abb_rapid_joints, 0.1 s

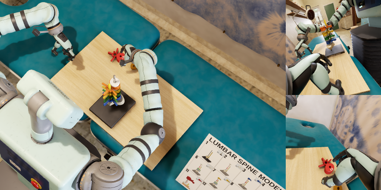R joints 68 15 -35 72 83 -78 36, 573 92 826, -30 32 -90, 75 66 -1, 35, tips 12 7 104, 13 72 105, 5 37 62. L joints 38 75 -26 104 149 -97 -10, 404 274 850, -43 -10 -90, -24 97 0, 30, tips 13 -10 91, 13 -69 91, 5 -36 63. Torso joints 168. Camera -39 -423 2339, 33 21 -92, 62 -78 4
T_ROB_R: MoveAbsJ [67.9,14.6,-35.5,71.8,83.2,-78.0,36.5], vmax, fine, tool0;
T_ROB_R: g_MoveTo 34.7;
T_ROB_R: Set_thumb [12.5,6.9,104.4];
T_ROB_R: Set_index [12.6,72.0,104.9];
T_ROB_R: Set_middle [5.3,36.6,62.2];
T_ROB_L: MoveAbsJ [37.7,74.6,-25.7,103.8,149.0,-97.1,-9.9], vmax, fine, tool0;
T_ROB_L: g_MoveTo 30.2;
T_ROB_L: Set_thumb [13.4,-9.8,90.9];
T_ROB_L: Set_index [13.1,-69.0,91.1];
T_ROB_L: Set_middle [5.4,-36.3,62.7];
Set_torso [167.8];

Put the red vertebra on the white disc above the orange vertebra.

T_ROB_R: MoveAbsJ [70.1,17.2,-36.2,77.1,84.0,-79.8,41.4], vmax, fine, tool0;
T_ROB_R: Set_thumb [12.2,7.5,104.1];
T_ROB_R: Set_index [12.5,72.0,104.9];
T_ROB_R: Set_middle [5.3,36.5,62.2];
T_ROB_L: MoveAbsJ [38.2,78.7,-23.9,107.2,151.4,-95.2,-9.8], vmax, fine, tool0;
T_ROB_L: g_MoveTo 30.8;
T_ROB_L: Set_thumb [13.4,-9.9,90.9];
T_ROB_L: Set_index [13.1,-69.2,91.2];
T_ROB_L: Set_middle [5.4,-36.3,62.8];
Set_torso [143.2];
